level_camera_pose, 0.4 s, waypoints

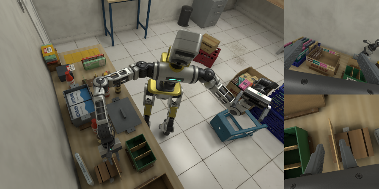R -67 899 201, 24 87 -44, -88 0 -47, 30. L 535 570 354, -68 7 -73, -73 5 68, 110. Base. Camera 1067, 7 81 59, 100 -9 0
R483725300524587456412500453030 L634643338432507427427505568110 B500500500

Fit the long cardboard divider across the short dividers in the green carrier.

R483746300523587456412500453030
